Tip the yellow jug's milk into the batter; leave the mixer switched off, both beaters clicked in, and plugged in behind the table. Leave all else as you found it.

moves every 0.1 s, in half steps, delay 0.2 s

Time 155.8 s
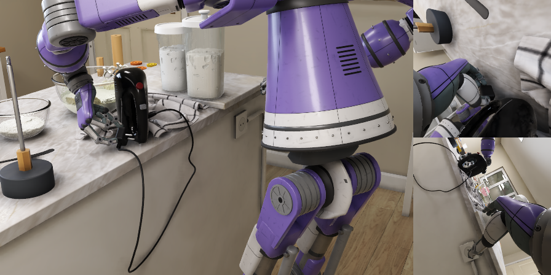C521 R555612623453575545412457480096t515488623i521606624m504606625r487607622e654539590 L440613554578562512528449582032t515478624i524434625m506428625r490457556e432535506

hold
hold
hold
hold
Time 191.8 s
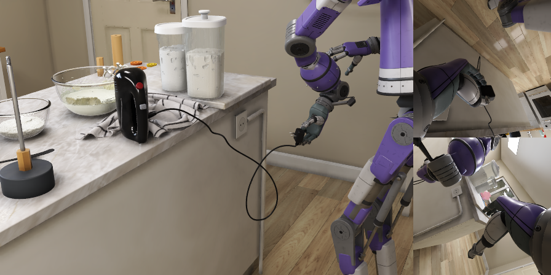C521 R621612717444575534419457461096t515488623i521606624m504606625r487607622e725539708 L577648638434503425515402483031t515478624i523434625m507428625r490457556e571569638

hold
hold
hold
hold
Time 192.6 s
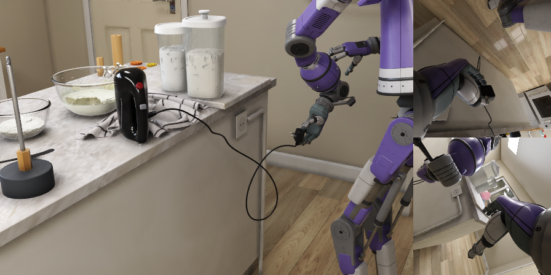C521 R621612717444575534419457461096t515488623i521606624m504606625r487607622e725539708 L577648638434503425515402483031t515478624i523434625m507428625r490457556e571569638

R485524500498494491500 L492500508499508498500
R469548500498488485500 L483500516497516495500e497500497
R460558504499486481500 L480502520496518493500e495504495
R460560504497486481500 L481502518496520493500e494504492
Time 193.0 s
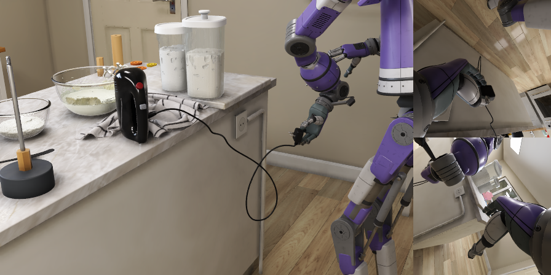C521 R618617717446579531418461458096t516488623i521606624m504606625r487607622e721542710 L575648639430503429512402484031t515478624i523434625m507428625r490457556e571569638

R460560502497486481500 L481502518497520495500e493502494
R460558502497486481500e427516541 L480500520497520495500e491500496
R458564501498486477500 L478502521496520493500e489500493
R451574499496484474500 L473500524496524493500e487498493
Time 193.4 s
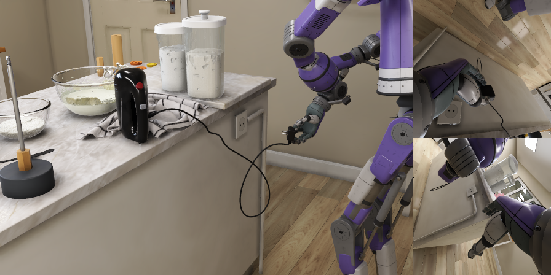C521 R610630718455586524418471450096t516488623i521606624m504606625r487607622e707547719 L570648644421505439505401485031t515478624i523434625m507428625r490457556e570570637

R446582502495482472500 L471502525496528491500e486498490
R441592503496478468500 L470502527494530490500e480498489
R439594503496478468500 L468502529494530490500e479498486
R441594503498478468500 L468502529494530490500e479498486
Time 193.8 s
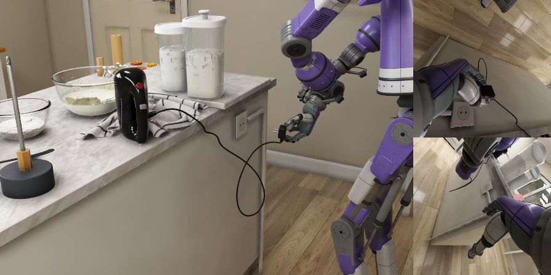C521 R599648718470594517421486440096t516488623i521606624m504606625r487607622e678549728 L564649650411509455496401488031t515478624i523434625m507428625r490457556e566569635

R443586506497480470500e340536456 L466500528496528491500e477494484
R462554502499486479500 L464502528496522493500e479498484
R485520500 L457500528497514495500e485500486
L460500527e489498493
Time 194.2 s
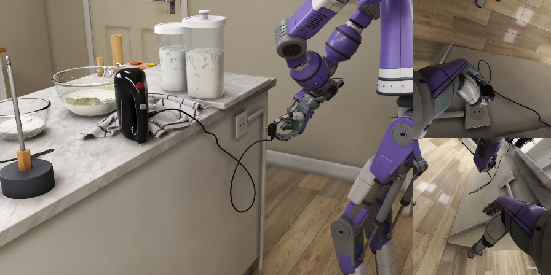C521 R588664718487598512429499429096t516488623i521606624m504606625r487607622e648555722 L556649657405514473488401493031t515478624i523434625m507428625r490457556e562569632

R502500501 L467498522
L480502513
hold
hold
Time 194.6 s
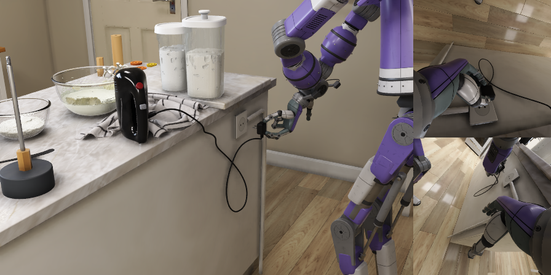C521 R588665718488599512429500429096t516488623i521606624m504606625r487607622e647555721 L549649661404514475487401494031t515478624i523434625m507428625r490457556e560568631

hold
hold
hold
hold
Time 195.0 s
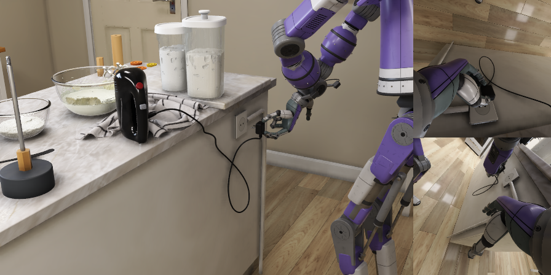C521 R588665718488598512429500429096t516488623i521606624m504606625r487607622e647555721 L549649661404514475487401494031t515478624i523434625m507428625r490457556e560568631

hold
hold
hold
hold
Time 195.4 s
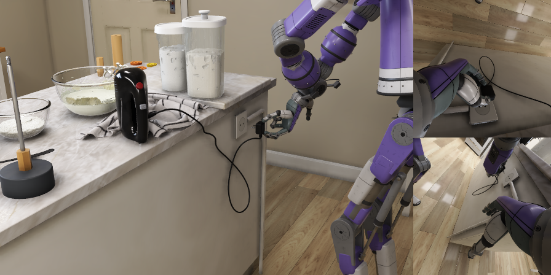C521 R588665718488598512429500429096t516488623i521606624m504606625r487607622e647555721 L549649661404514475487401494031t515478624i523434625m507428625r490457556e560568631

hold
L491498504500504500500t500480495i500507498
L481498509501506502500e498502493
L476500512e500504492
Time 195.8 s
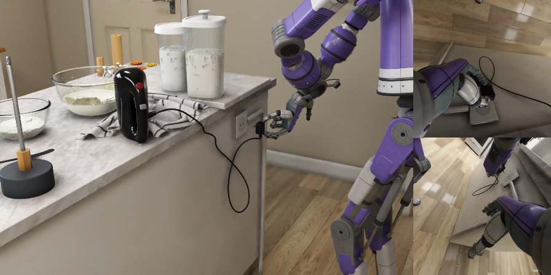C521 R589665718488598512429500429096t516488623i521606624m504606625r487607622e647555721 L549649661404514476487401494031t515478624i523434625m507428625r490457556e560568631

L477502510499504502500e502506494
L479500511499504502500
L478500513t501483496i499505499m499513496
L480500511t501485497i499504499m499512496
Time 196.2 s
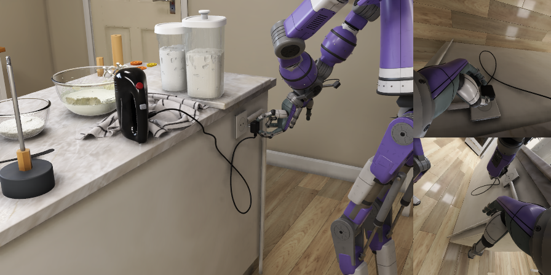C521 R589665718488598512429500429096t516488623i521606624m504606625r487607622e647555721 L544649664403513479488401495031t514478624i524435625m507428625r490457556e560569630

L485500509t501483497i499505499m499513496
L488500507t501481495i499506498m499514495
L488500507t502479495
L486500507
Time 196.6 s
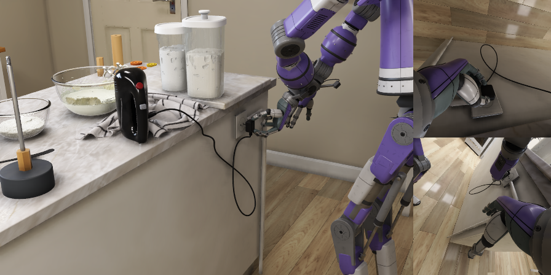C521 R589665718488598512429500429096t516488623i521606624m504606625r487607622e647555721 L541649666403513479488401495031t514478624i524435625m506428625r490457556e560568631

L484500506
L484500506
L481500508
L477500508
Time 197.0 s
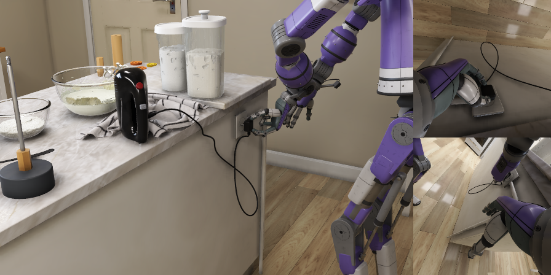C521 R589665718488598512429500429096t516488623i521606624m504606625r487607622e647555721 L539649667403513479488401495031t516478624i524435625m506429625r490457556e560568631

L475500508
L478500505
L482500504
Lt499479495i498507499
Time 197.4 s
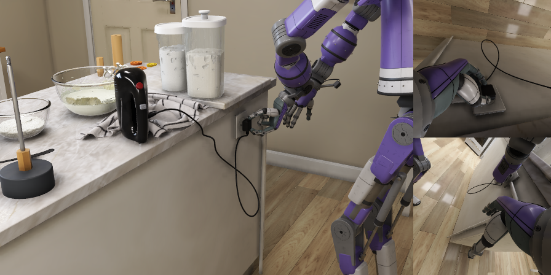C521 R589665718488598512429500429096t516488623i521606624m504606625r487607622e647555721 L538649668403513479488401495031t516478624i524435624m506430624r490457556e561568632

hold
hold
Lt498479495i498507498m501510497
hold
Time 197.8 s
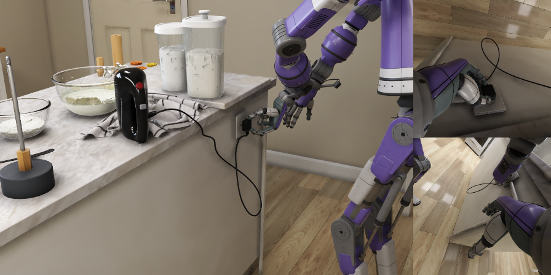C521 R589665718488598512429500429096t516488623i521606624m504606625r487607622e647555721 L538649668403513479488401495030t517478624i524435625m505431624r490457556e561568632

hold
hold
hold
hold
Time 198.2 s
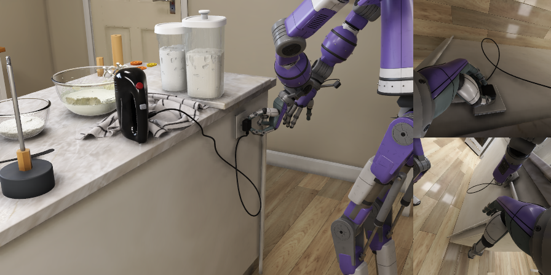C521 R589665718488598512429500429096t516488623i521606624m504606625r487607622e647555721 L538649669403513479488401494030t517478624i525435625m506431624r490457556e561568632

hold
hold
Lt497479495m500509498
hold
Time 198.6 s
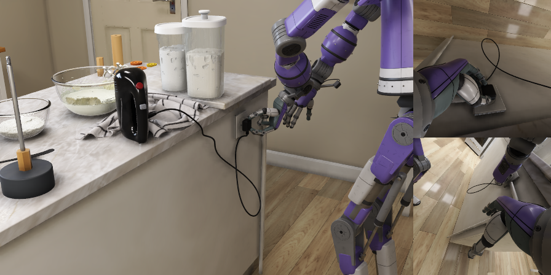C521 R589665718488598512429500429096t516488623i521606624m504606625r487607622e647555721 L538649669403513479488401494030t517478624i525435625m506431624r490457556e561568632

hold
hold
hold
hold
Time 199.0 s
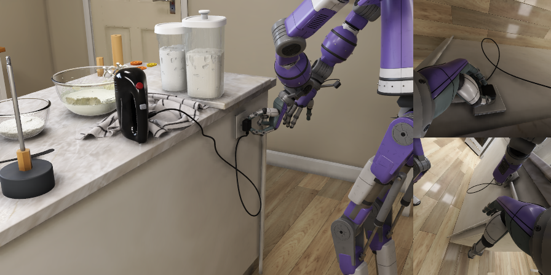C521 R589665718488598512429500429096t516488623i521606624m504606625r487607622e647555721 L538649668403513479488401494030t517478624i525435625m506431624r490457556e561568632

hold
hold
Lt496479495m501509498
hold
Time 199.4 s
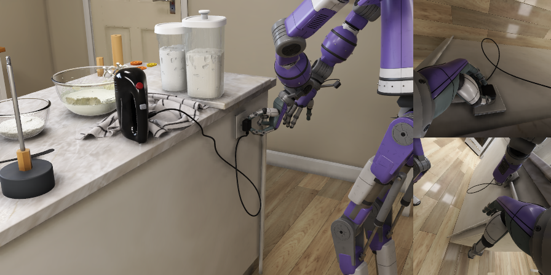C521 R589665718488598512429500429096t516488623i521606624m504606625r487607622e647555721 L538649669403513479488401494030t517478624i525435625m506431624r490457556e561568632

hold
hold
hold
hold
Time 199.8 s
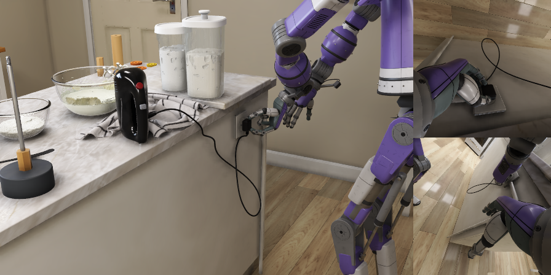C521 R589665718488598512429500429096t516488623i521606624m504606625r487607622e647555721 L538649669403513479488401494030t517478624i525435625m506431625r490457556e561568632

hold
hold
hold
hold
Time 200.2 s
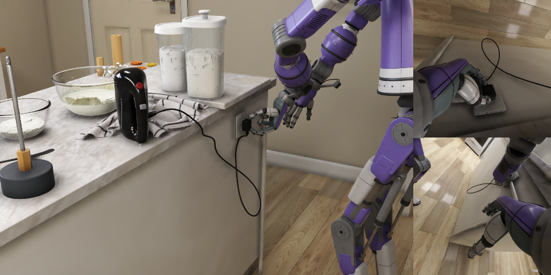C521 R589665718488598512429500429096t516488623i521606624m504606625r487607622e647555721 L538649669403513479488401494030t517478624i525435625m506431625r490457556e561568632

Lt495479495i497508498
hold
hold
hold
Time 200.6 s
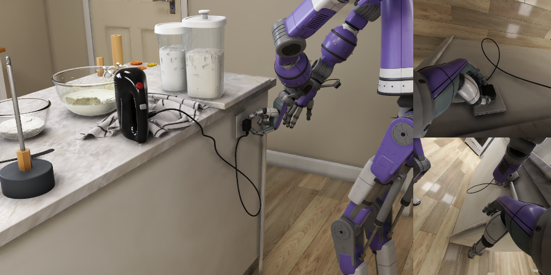C521 R589665718488598512429500429096t516488623i521606624m504606625r487607622e647555721 L538649669403513479488401494030t516478624i524435625m506431625r490457556e561568632

hold
hold
hold
L487500501t496486497i498505499m501505499
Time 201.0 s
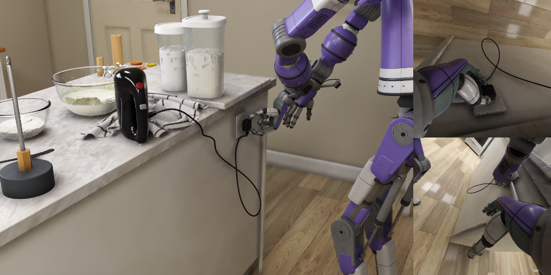C521 R589665718488598512429500429096t516488623i521606624m504606625r487607622e647555721 L538649668403513479488401494030t516478624i524435625m506431625r490457556e561568632

L492500500t499497500i500501500m500501500
L496500499t500501500i500499500m500499500
L502500499t500501500i500498500m500499500
L516498494t500501500i500497500m500498500
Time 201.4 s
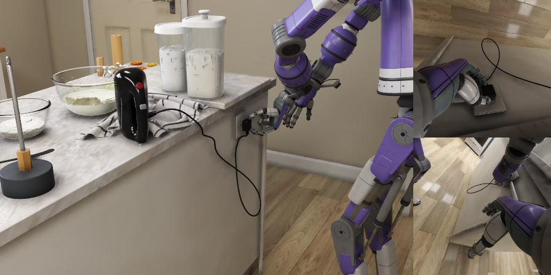C521 R589665718488598512429500429096t516488623i521606624m504606625r487607622e647555721 L538649669403513479488401494032t516480625i525435625m506431625r490457556e561568632

L534498488t500502500i500496500m500497500
L545498485t500505500i500491500m500494500r500501502
L543498487t499502499m500495500r500501505
L527500493i499494500r500501505
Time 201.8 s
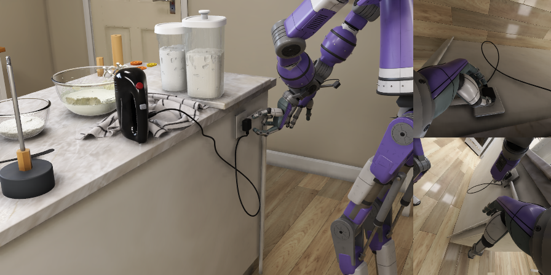C521 R588665718488598512429500429096t516488623i521606624m504606625r487607622e647555721 L544649667403513479488401494039t516482625i525430625m506427625r490457556e561569631

Lr500501506
Lr500501505
Lr500501504
Lr500501503
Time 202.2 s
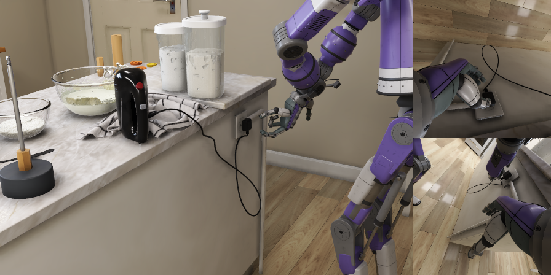C521 R588665718488598512429500429096t516488623i521606624m504606625r487607622e647555721 L547649666403512479488401494044t516483624i524424625m506424625r490459563e562569631

hold
L499500498500506500500t499496500i500504500m500504500r500500501
L496500493501518502500
L493500488503526505500t500496500i500504500m500504500
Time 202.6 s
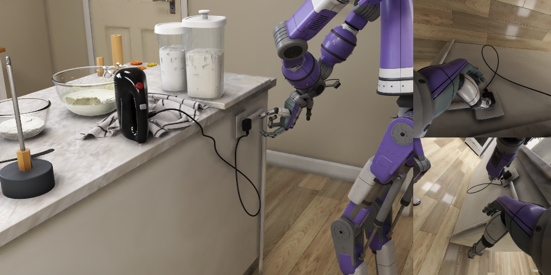C521 R589665718488598512429500429096t516488623i521606624m504606625r487607622e647555721 L547649665403513481488401495042t515482624i524425625m506424625r490460566e562569631

L491500487503526505500t500497500i500504500m500504500e476502473
L490500489503526505500t500497500i500504500m500504500e478508465
L491502487503528505500i500504500m500504500e479510461
L490500489503528505500t500497500i500504500m500504500e480504466
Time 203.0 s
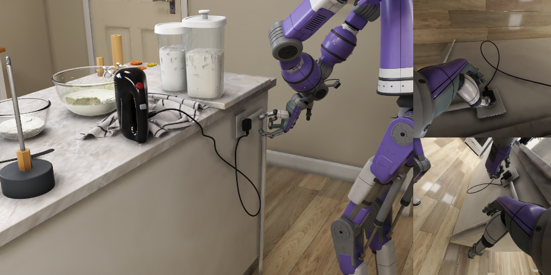C521 R589665718488598512429500429096t516488623i521606624m504606625r487607622e647555721 L546649664400510500490401494032t515478624i524430625m506430625r490460566e557570625

L492502490501528504500t500497500i500504500m500504500
L492502490501526504500i500504500m500504500
L491502487503526505500t500497500i500504500m500504500
L489500489503526505500t500497500i500504500m501504500
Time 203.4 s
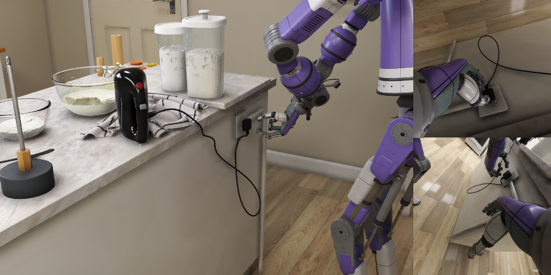C521 R589665718488598512429500429096t516488623i521606624m504606625r487607622e647555721 L544649662402506520493400495024t515475624i524435625m506435625r490460566e553570619

L488500491503528505500t500497500i500504500m501504500e478498465
L489500495503526505500t500497500i500504500m500504500e482504458
L488502497501522502500t500497500i500504500m500504500e488504460
L487500501501520502500t500496500i500504500m500504500e489498470
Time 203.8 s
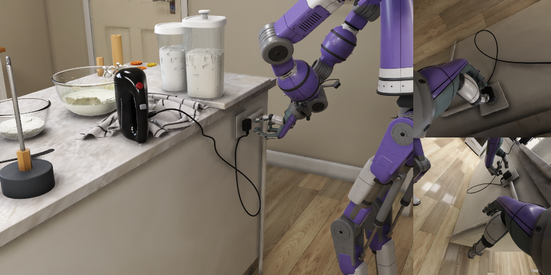C521 R589665718488599512429500429096t516488623i521606624m504606625r487607622e647555721 L542649661408502538495400494016t515472624i524440625m507440625r490460566e548569612

L487500503501518504500t500496500e490498477
L489502501501514502500t500496500e492500481
Lt500496500e494500490
Lt500496500
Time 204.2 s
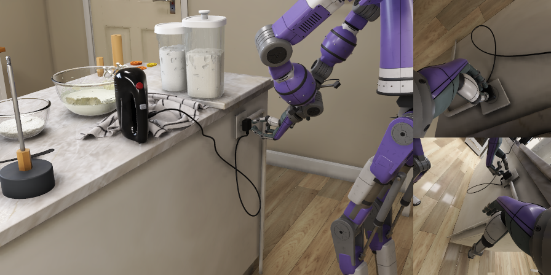C521 R589665718488599512429500429096t516488623i521606624m504606625r487607622e647555721 L540649662413500550496400493008t515467624i524444625m507444625r490460566e546569607

Lt500496500
Lt500493498i499504499m499504499r500500499
Lt500499500i500501500m500500501r500500499
Lt500493498i499503499m500503499
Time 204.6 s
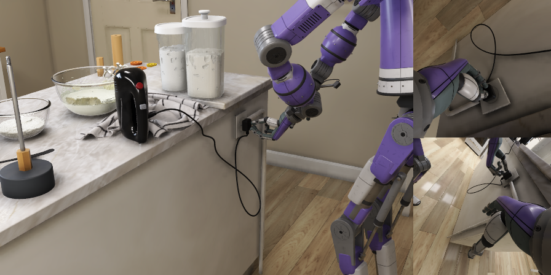C521 R588665718488598512429500429096t516488623i521606624m504606625r487607622e647555721 L539649662414500550496400493002t515462624i523445625m506444625r490460566e546569607

Lt501486495i499506498m500506497r500500497
Lt500502501i501498500m500499500r500500501
Li501497501
Lr500500502
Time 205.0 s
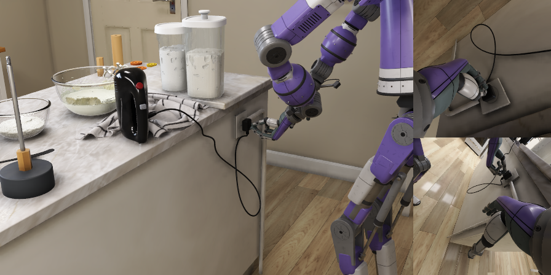C521 R589665718488598512429500429096t516488623i521606624m504606625r487607622e647555721 L539649662414500550496400493000t515456622i523447624m506447624r490460564e546569607

L498500501
L495500505
L490500506
L490500506
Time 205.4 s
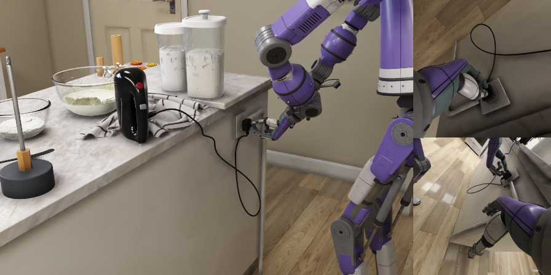C521 R589665718488598512429500429096t516488623i521606624m504606625r487607622e647555721 L539649662414500550496400493002t515462624i524444625m506444625r490460566e546569607

L488498505
L483498508
L480496511
L478496513i500498501
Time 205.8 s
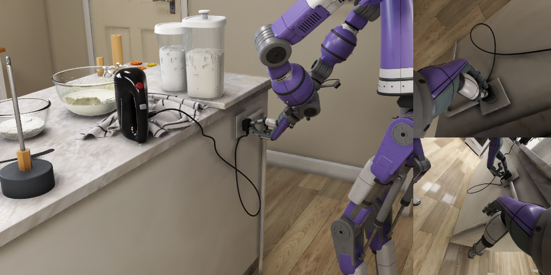C521 R589665718488598512429500429096t516488623i521606624m504606625r487607622e647555721 L538649663414501550495400494002t515462624i524446625m506444625r490460566e546569607

L473496516
L468496518i500497501
L466496520
Lt499499500i501496501
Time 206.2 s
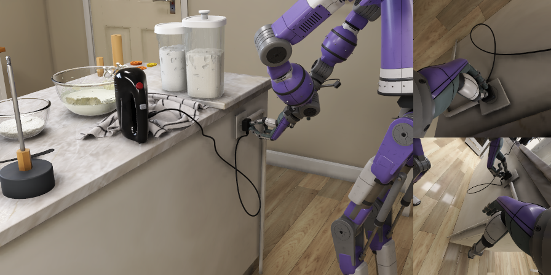C521 R589664718487598512429500429096t516488623i521606624m504606625r487607622e647555721 L538649663414501550495400494002t515463624i523446625m506444625r490460566e546569607

hold
Li501495502
Lm500499501
Li501495502
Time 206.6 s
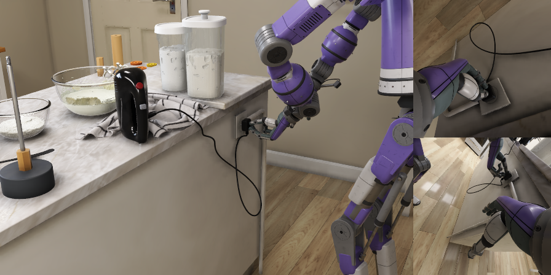C521 R589664718487598512429500429096t516488623i521606624m504606625r487607622e647555721 L538649663414501550495400493002t516463624i523446625m506445625r490460566e546569607

Lt498499501i501494502
L464496519
L461496521t497499500
L459496522i502494502
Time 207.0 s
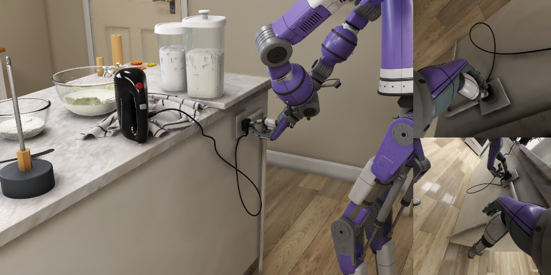C521 R589664718487598512429500429096t516488623i521606624m504606625r487607622e647555721 L538649663414501550495400493002t516462625i523446625m506445625r490460566e546569607

Li502493502
Lm500498501
Lt496499500
hold
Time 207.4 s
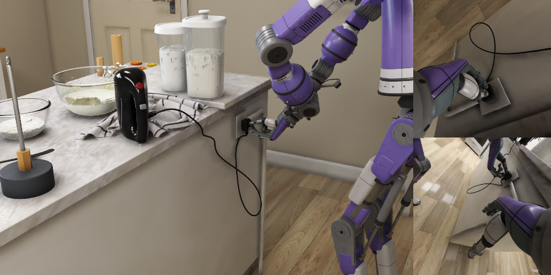C521 R589664718487598512429500429096t516488623i521606624m504606625r487607622e647555721 L538649663414501550495400493002t516462625i523446625m506445625r490460566e546569607

Li502492502
hold
Lt495500499
hold
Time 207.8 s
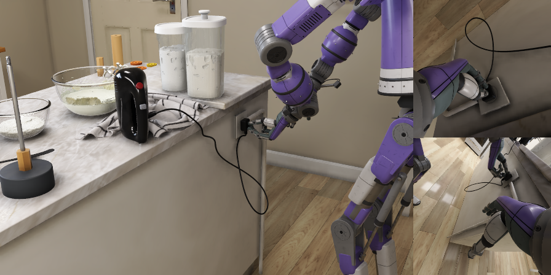C521 R589664718487598512429500429096t516488623i521606624m504606625r487607622e647555721 L537649664414501550495400493002t516462625i524445625m506444625r490460566e546568607

hold
hold
L488494505t495506500i501485502m500491501
L510494492t494513500i502477502m500483501
